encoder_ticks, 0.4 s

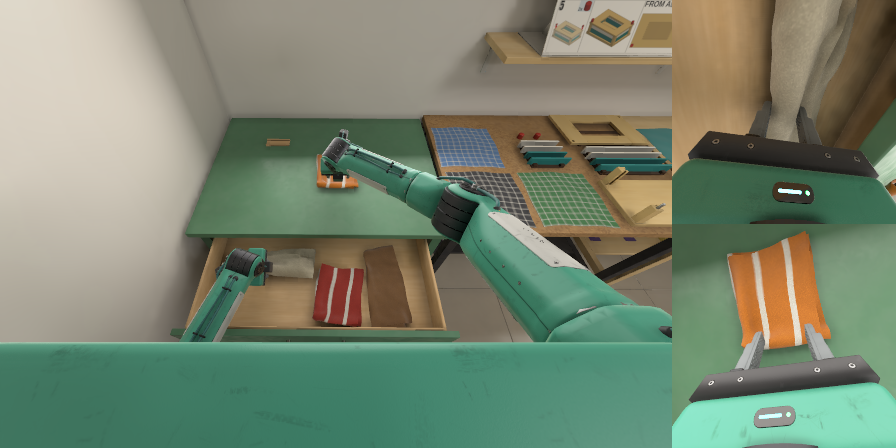R joints 63 3 -79 48 38 -60 55, 802 -7 840, 50 -1 -87, -1 -100 0, 60. L joints -3 16 -16 99 7 -71 109, 503 243 691, 37 0 -93, 93 -1 37, 37. Torso joints 724. Base. Head 0 55. Camera 127 1 1503, 57 0 -82, 0 -100 0
2761,2079,1153,2595,2484,1371,2674,60,2016,2228,1861,3172,2132,1242,3285,37,724,0,0,2048,2048,2674

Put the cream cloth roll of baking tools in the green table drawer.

2761,2079,1153,2595,2484,1371,2674,60,2021,2234,1853,3169,2136,1245,3293,31,724,0,0,2048,2048,2674
